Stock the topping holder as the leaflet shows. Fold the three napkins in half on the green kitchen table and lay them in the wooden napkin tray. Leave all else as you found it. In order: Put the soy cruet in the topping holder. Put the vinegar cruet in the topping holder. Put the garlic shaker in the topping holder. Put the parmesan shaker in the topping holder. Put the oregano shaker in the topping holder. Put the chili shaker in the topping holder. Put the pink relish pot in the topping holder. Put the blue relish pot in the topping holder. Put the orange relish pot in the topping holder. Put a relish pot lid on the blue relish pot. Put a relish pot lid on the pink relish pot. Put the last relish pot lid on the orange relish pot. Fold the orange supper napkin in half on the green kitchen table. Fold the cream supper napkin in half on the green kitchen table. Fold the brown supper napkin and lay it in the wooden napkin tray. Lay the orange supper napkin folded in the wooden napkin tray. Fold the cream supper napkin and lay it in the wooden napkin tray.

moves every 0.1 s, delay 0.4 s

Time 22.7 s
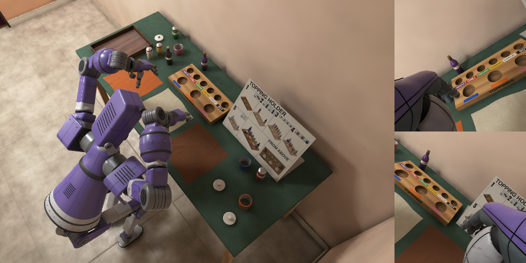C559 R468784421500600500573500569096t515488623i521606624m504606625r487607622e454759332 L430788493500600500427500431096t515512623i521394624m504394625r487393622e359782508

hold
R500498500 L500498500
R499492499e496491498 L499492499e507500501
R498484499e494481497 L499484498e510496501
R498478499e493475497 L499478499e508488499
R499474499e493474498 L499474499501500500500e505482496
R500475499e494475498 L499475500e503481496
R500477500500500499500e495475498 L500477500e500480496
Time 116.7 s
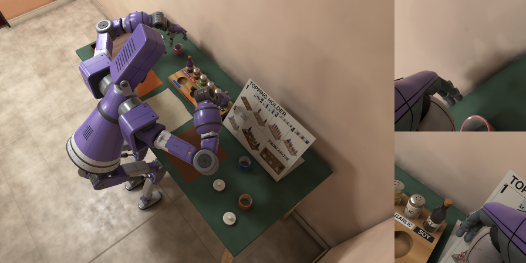C559 R520808459500600500581500559065t515507624i524586625m506587625r490540566e498778371 L465821597500600500419500441085t515503624i524403626m507403625r490460566e371780573

R520503464500505500500e479500481
R520503465500505500500e481500485
R520503466500505500500
R519503466500505500500
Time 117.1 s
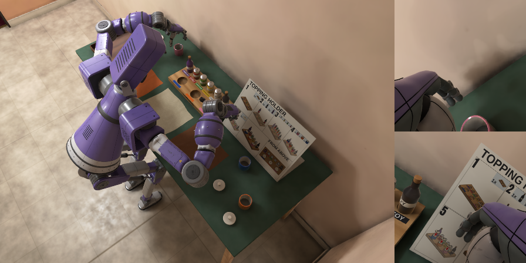C559 R530809441500600500586500551065t515507624i524586625m506587625r490540566e485777357 L465821597500600500419500441085t515503624i524403626m507403625r490460566e371780573

R518504467499505500500
R516504469499504499500
R514504469500504499500
R511505468500505500500
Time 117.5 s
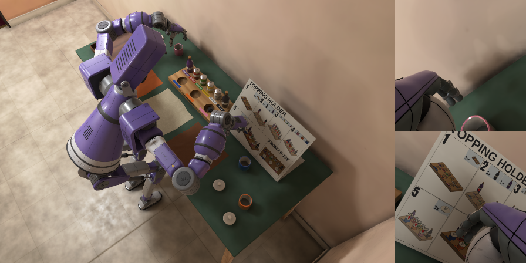C559 R539810426499600500589500545065t515507624i524586625m506587625r490540566e477777351 L465821597500600500419500441085t515503624i524403626m507403625r490460566e371780573

R508507469500506500500e488501494
R506510472500506500500
R505513476500505500500
R503520484
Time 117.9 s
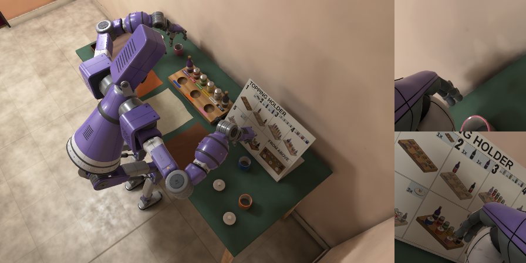C559 R545812414500600500592500540065t515507624i524586625m506587625r490540566e473776348 L465821597500600500419500441085t515503624i524403626m507403625r490460566e371780573

R502522491
R501515497
R500506499
hold
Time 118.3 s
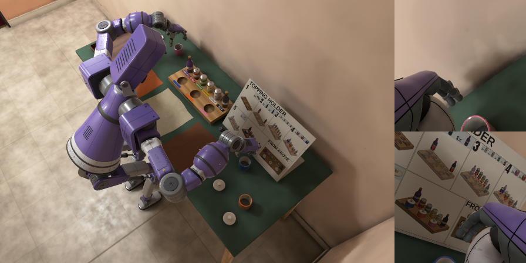C559 R548817401499600500595500532065t515507624i524586625m506587625r490540566e467776345 L465821597500600500419500441085t515503624i524403626m507403625r490460566e371780573

hold
Rt500498500i500503500m500502500 L500503500
R500500501t500492500i500509500m500508500 L500507500
R500503501m500508500 L499510500
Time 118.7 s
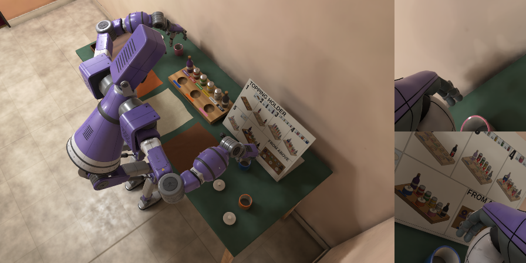C559 R548822399499600500595500532065t515507624i524586625m506587625r490540566e466775345 L465821597500600500419500441085t515503624i524403626m507403625r490460566e371780573

R500507501 L499510500
R500510500 L500510500
R500512500 L500511500
R500513500500500499500 L500512499
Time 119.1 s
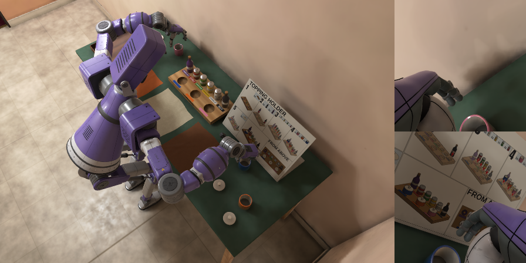C559 R548822399500600500595500532070t515504624i524590625m506589625r490540566e466775345 L465823597500600500419500441085t515503624i524403626m507403625r490460566e371781573

R499513500 L500512499
R499512500 L500511500
R500511500 L500510500
R500511501 L500509500
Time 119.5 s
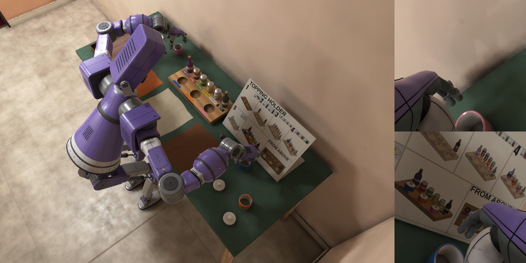C559 R548827400500600500595500532081t515499624i524595625m506595625r490540566e466775345 L464828597500600500419500441085t515503624i524403626m507403625r490460566e370783573

R500510500 L500508500
R500505500 L500505500
hold
hold
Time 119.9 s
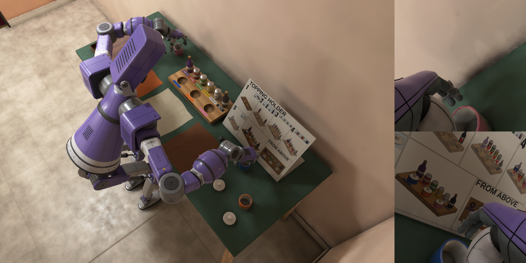C559 R548832400500600500595500532081t515499624i524595625m506595625r490540566e466775345 L464832597500600500419500441085t515503624i524403626m507403625r490460566e370784573

Rt500503500i500497500m500497500 Lt500498500i500502500m500503500
Rt500509500i500491500m500492500 Lt500492500i500507500m500509500
Rt500513500i500488500m500488500 Lt500489500i500511500m500513501
Rt500512500i500488500m500488500 Lt500489500i500511500m500512501
Rt500506500i500494500 Lt500489500i500511500m500512500
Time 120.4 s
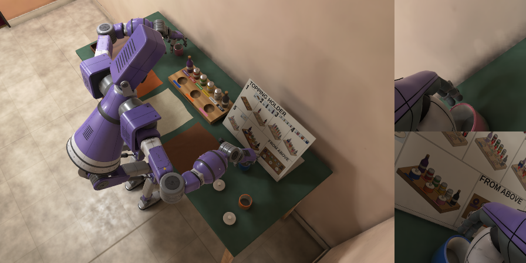C559 R548834400500600500595500532081t515499624i524595625m506595625r490540566e466775345 L464834597500600500419500441085t515503624i524403626m507403625r490460566e370785573

Rt500505500i499497500m500497500 Lt500490500i500510500m500505500
Rt501512499i499495500m500495499r500500497 Lt500497500i500505500m500500499
Rt501520497i499491499m500492498 Li500501499m500503499
Rt501520497i499491499m500491498r500500497 Lt501490499i499504499m500508498r500500498
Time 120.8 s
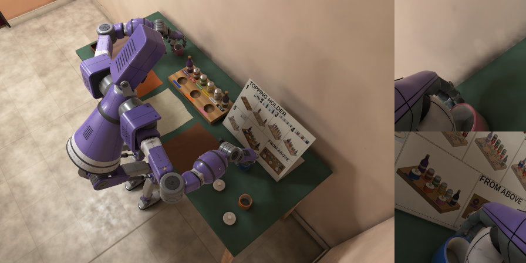C559 R548834400500600500595500532055t515512624i524581625m506582626r490540566e466775345 L464834597500600500419500441060t515492625i524416626m507417626r490460566e370785573

Rt501522496i499487498m500488497r500500497 Lt502481497i499509499m500511498r500500497
Rm500487497 Lt502478497i499510499m499511498r500500497
R500500500r500500497 Lt501477496i499512498m499512497r500500497
Rr500501497 Lm500513497r500500497
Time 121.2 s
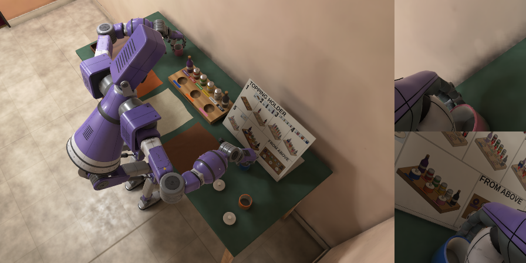C559 R548834400500600500595500532051t515515624i524580625m506581625r490540563e466775345 L464834597500600500419500441054t515489625i524420625m507420625r490460566e370785573

Lr500500497
Ri499489499m499489498r500501497 Lr500500497
L500498500
L499488500i499511499r500499497
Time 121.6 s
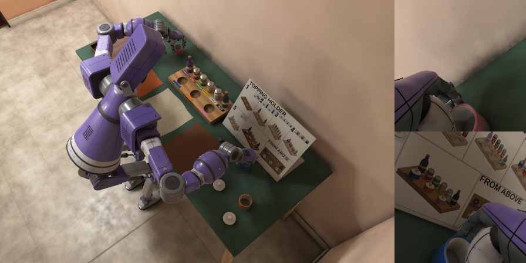C559 R548834400500600500595500532050t515514624i524579625m506580625r490540560e466775345 L464834597500600500419500441051t515487624i524421625m506421625r490460562e370785573

Rr500501499 L499477499
L498472498
L498472497r500499499
L496477492499501500500
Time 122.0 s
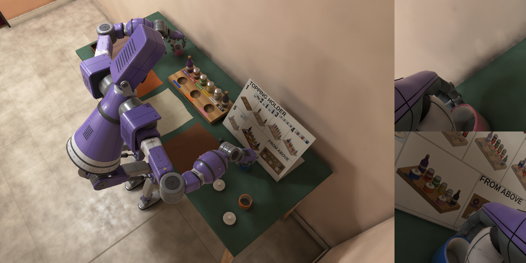C559 R548834400500600500595500532050t515515624i524579625m506580625r490542556e466775345 L464833597500600500419500441051t515487624i524422625m507422625r490460559e370785573

L495482486500502500500
L492491479500504500500
L490496473500506500500
L489498470499507500500
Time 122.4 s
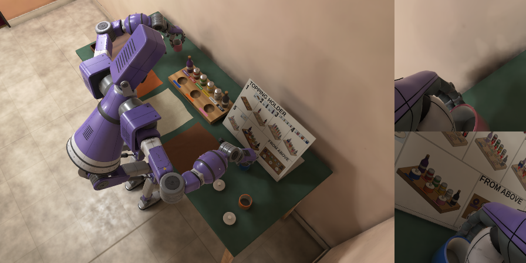C559 R548834400500600500595500532050t515515624i524579625m506580625r490543556e466775345 L463821595500600500419500441051t515487624i524422625m507422625r490458556e369781573

L489498468499507500500
L488499468500507500500e485496497
L488500467500507500500
L488499466499507500500
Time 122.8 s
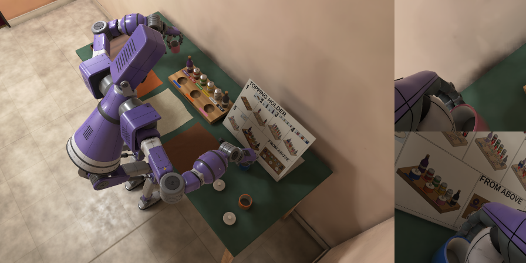C559 R548834400500600500595500532050t515515624i524579625m506580625r490543556e466775345 L460819586500600500416500446051t515487624i524422625m507422625r490458556e365781572

L487499464499508500500
L487499464499508500500
L489499462500508500500
L496499463500509500500
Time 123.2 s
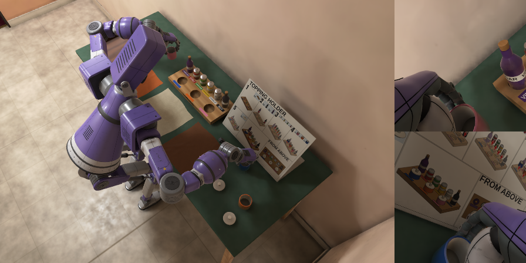C559 R548834400500600500595500532050t515515624i524579625m506580625r490543556e466776345 L454818571500600500410500457051t515487624i524422625m507422625r490458556e358780570

L505499463499510500500
L514499464499511501500
L520500463500511501500e531497509
L522500463500511500500
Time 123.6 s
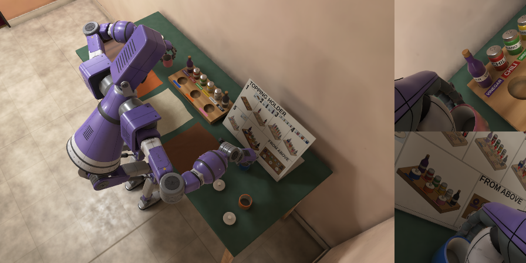C559 R548834400500600500595500532050t515515624i524579625m506580625r490543556e466776345 L450818557501600500406501466051t515487624i524422625m507422625r490458556e355780570

L522499464499511500500
L522499464499512500500
L522500463500512500500
L522500465500511500500
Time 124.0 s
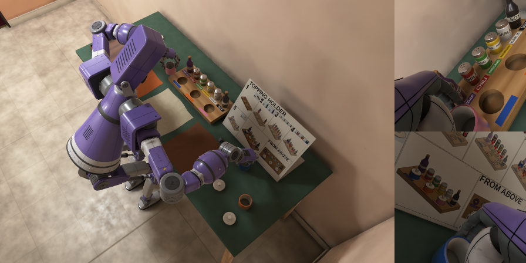C559 R548834400500600500595500532050t515515624i524579625m506580625r490543556e466776345 L456818541500600500402500481051t515487624i524422625m507422625r490458556e364779572

L524500467500510499500e540497496
L526500468500509499500t500477496r500499500
L527501470500509500500
L527501472500508500500
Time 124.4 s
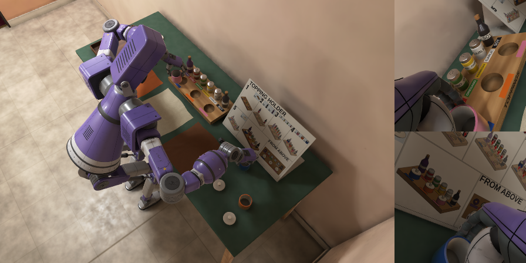C559 R548834400500600500595500532050t515515624i524579625m506580625r490543556e466776345 L466818524500600500400500500051t515487624i524422625m507422625r490458556e385779573

L526500473500508500500
L525500473500508499500
L525501473499508499500e532500486
Rt500522496i499488498m501489497r500501500 L524501474499508500500e530498485
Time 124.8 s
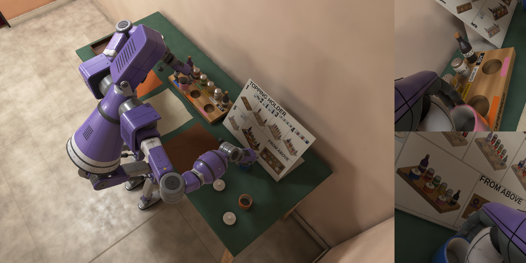C559 R548834400500600500595500532050t515515624i524579625m506580625r490543556e466775345 L476818513499600500401499512051t515487624i524422625m507422625r490457556e398779571

L522500476500507500500e527497485
L522500476500507499500
L522500476500507499500
L522500477500506500500
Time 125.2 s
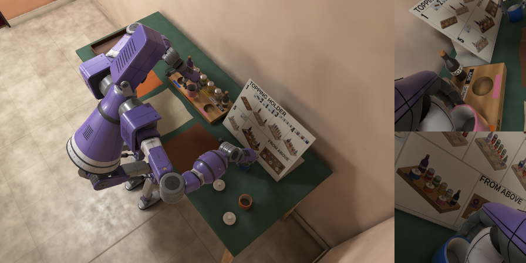C559 R548834400500600500595500532050t515515624i524579625m506580625r490543556e466775345 L487818501500600499403500523051t514487624i524422625m507422625r490457556e413779565

L521500478500506500500
L520503481500506499500
Rt503522496 L519506484500506499500
L518512490
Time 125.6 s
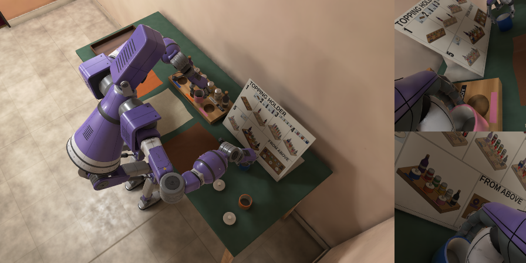C559 R548834400500600500595500532050t514514624i524579625m507580625r490544556e466775345 L497818490499600500406499534051t514487624i524422625m507422625r490457556e427779556

L516516495
L510512498
hold
hold
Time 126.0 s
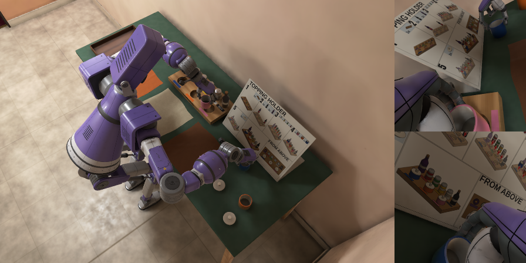C559 R548834400500600500595500532050t514514624i524579625m507580625r490544556e466775345 L505820484500600500409500541051t514487624i524422625m507422625r490457556e433780551

hold
L501503501500500501500
L502505501499500502500
L501508501
L500508501t502477496e499501501
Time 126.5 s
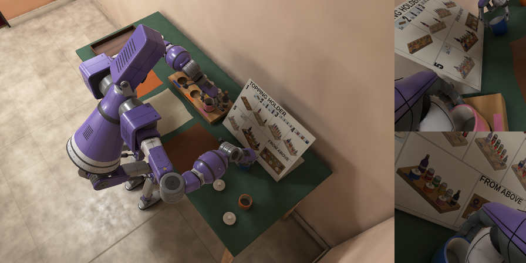C559 R548834400500600500595500532050t514514624i524579625m507580625r490544556e466775345 L508824483500600500409500541051t514487624i524422625m507422625r490457556e436783548

L500509501
L500508500
L500508500
Rt503522496m499489498 L500506500
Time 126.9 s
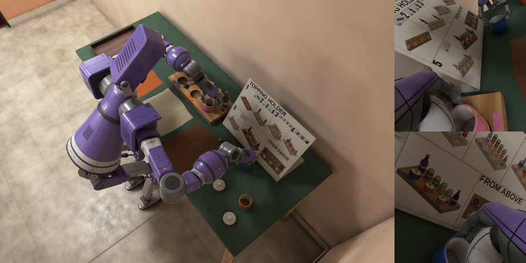C559 R548834400500600500595500532050t514514624i524579625m507580625r490544556e466775345 L509827483498600499409499541051t514487624i524422625m507422625r490457556e436784548

L500504500
hold
hold
hold
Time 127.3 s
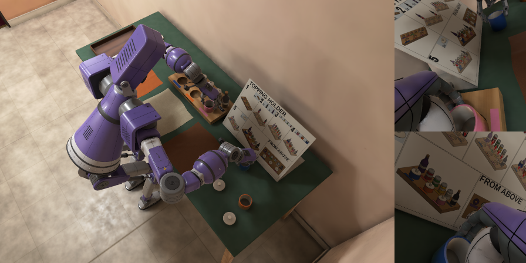C559 R548834400500600500595500532050t515514624i524579625m507580625r490544556e466775345 L509830483498600499409499541051t515487624i524422625m507422625r490457556e436785548

Lt501488499i499506499m500506499
Lt499500500i500501500m500501500
Lt500501500i500499500m500499500
Lt500501500i500498500m500498500
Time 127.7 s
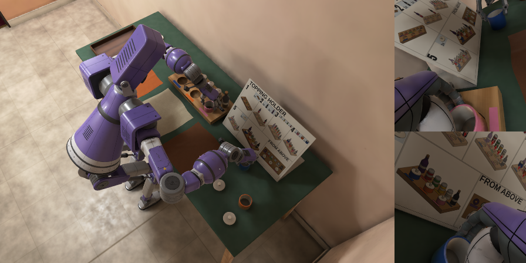C559 R548834400500600500595500532050t516514624i524579625m506580625r490544556e466775345 L509831483498600499409499541051t515487624i524422625m507422625r490457556e436786548

Lt500501500i500497500m500497500
Lt500502500i500497500m500497500
Lt500507500i500491500m500492500r500502504
Lt500508500i500490500m500490500r500501505
Lr500501505
Lr500501505
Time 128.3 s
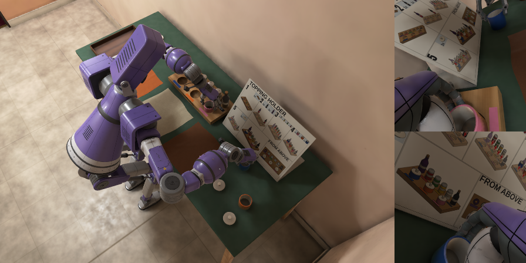C559 R548834400500600500595500532050t516514624i524579625m506580625r490544556e466775345 L509831483498600499409499541056t515490625i524420625m507419625r490457556e436786548

Lr500501505
Lr500501504
hold
hold
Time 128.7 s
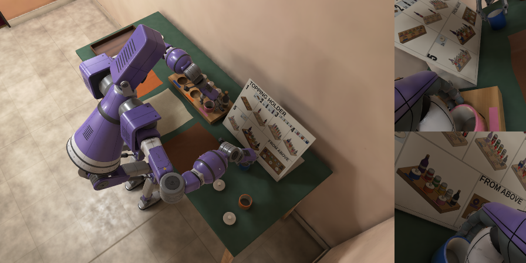C559 R548834400500600500595500532050t516514624i524579625m506580625r490544556e466775345 L509831483498600499409499541074t515498625i524409625m507409625r490458561e436786548

L500487500
L500473500
L499467501
R500498500 L496471503
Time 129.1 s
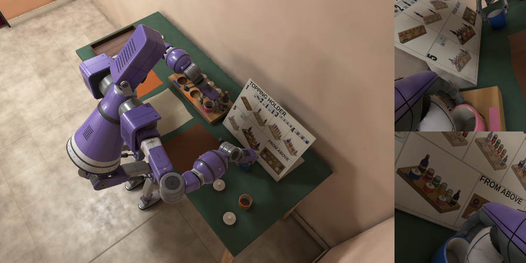C559 R548834400500600500595500532050t516514624i524579625m506580625r490544556e466775345 L509831483498600499409499541075t515499624i524409625m507408625r490460566e436786548

R500489500t501523496 L491477508500498500500
R500478500 L484485513500496500500e487489513
R500472500 L478493518501494500500e481492518
R500471500 L474497522501493500500e476496521
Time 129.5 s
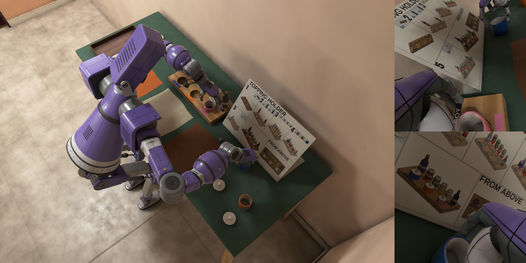C559 R548834400500600500595500532050t516514624i524579625m506580625r490544556e466775345 L508822483498600499409499541075t515499624i524409625m507408625r490460566e436781548

R499474502 L473498524500493500500e473498521
R497476506500499500500e502502501 L471498525500492500500e470498521
R492483513500496500500 L470499525500492500500e469499520
R488491519500492500500 L470499526500492500500e467499519
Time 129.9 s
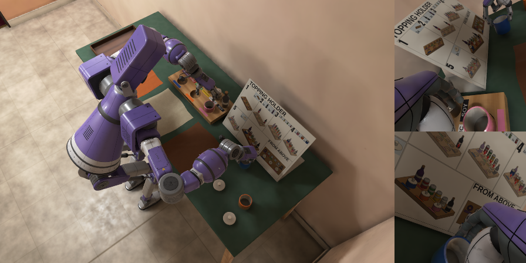C559 R548826400500600500595500532050t515514624i524579625m506580625r490544556e466775345 L502815488499600500407499536075t515499624i524409625m507408625r490460566e431777553

R486495525499490500500 L468499527501492500500
R484496527500490500500 L468499528501492500500
R483497529500490500500 L469499530500491500500
R483498529500489500500 L470500532500490501500
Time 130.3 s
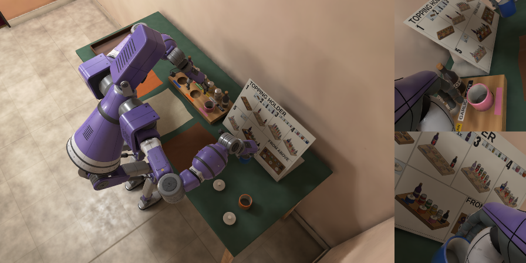C559 R546816403500600500594499535050t515514624i524579625m506580625r490544556e466776345 L489815500500600500403500524075t515499625i524409625m507408625r490460566e415776564

R483498530500489501500 L472501535500489501500
R482498530500489501500 L474501537500487500500e455499508
R481497531500489500500t500523496 L474501539500487500500e455497504
R481497532500488500500 L474501540501487501500
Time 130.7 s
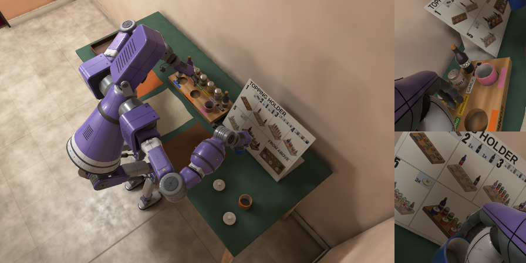C559 R540815413501600500588499547050t515514624i524579625m506580625r490544556e468776346 L477814511501600500401501513075t515499625i524409625m507408625r490460566e402777569

R481497533500488500500 L473502541500487501500
R481497533500488500500 L474502540500487500500
R480497533501487500500 L474501541500486500500
R479497534501487501500 L476501542500486501500
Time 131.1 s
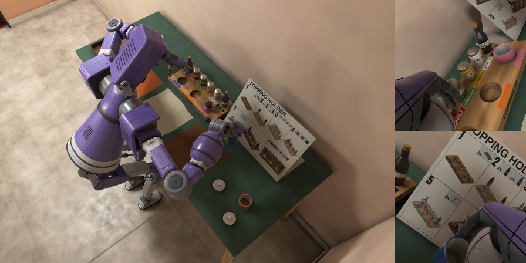C559 R532814426500600500579500561050t515514624i524579625m506580625r490544556e473776349 L466814526501600500400501495075t515499625i524409625m507408625r490460566e383777573

R478498535500488501500 L480502544500487501500
R478498535500488500500 L485503546501489500500
R478499535500489500500 L487503547501490500500
R477500535500489500500 L488502547500490500500
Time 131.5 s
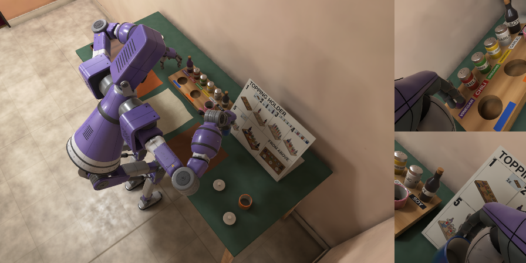C559 R523813442501600500565500576050t514514624i524579625m506580625r490544556e482777355 L453815545500600500404500473075t515499625i524409625m507408625r490460566e360778571

R477500534500490500500e524502525 L490503545500490500500
R477500535501489500500t503522496e523501529 L490503546501490500500
R477500534501490500500e522501530 L490503544501491500500e493499497
R476500534500490500500e522502533 L490503544500490500500e495498498
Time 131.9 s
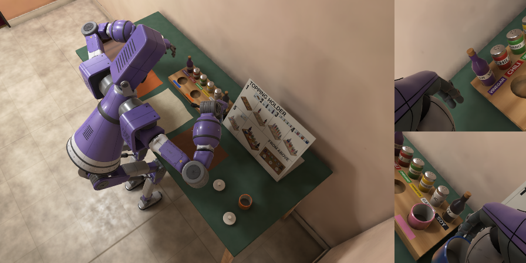C559 R515812455500600500553500585050t514514624i524579625m506580625r490544556e490779361 L447816562500600500408500460075t515499625i524409625m507408625r490460566e352779569

R477500533500490500500e520502535 L490502543500490500500
R477500534500490500500e519501537 L490503542500491500500
R478500532500490500500 L491502540501492500500
R479500531500490500500 L491502538501491500500
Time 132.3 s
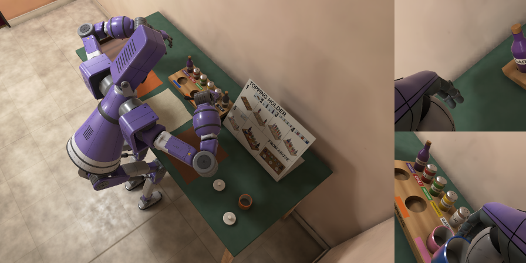C559 R505813469500600500540500592050t515514624i524579625m506580625r490544556e500780373 L443817581500600500415500447075t515499625i524409625m507408625r490460566e348779567

R479501532501490501500 L491502538501491500500
R480501532501491501500 L492503537501492500500
R481502532501492500500 L492503537500492500500
R483503531500493500500e505499537 L492502535500492500500
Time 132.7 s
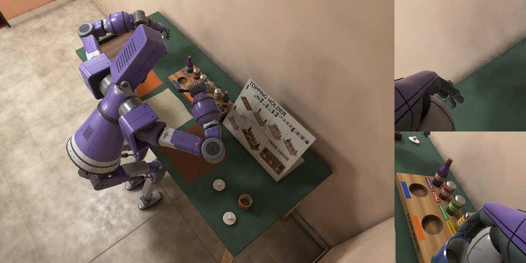C559 R495813483501600500526500597050t515514624i524579625m506580625r490544556e508780389 L439818599500600499423499437075t515499625i524409625m507408625r490460566e348779567

R485504531500493500500 L492502534501492500500
R486504530501494500500 L493503531501493500500
R486505529501494500500 L494509525501495500500
R486503528500494500500 L496516518501496500500
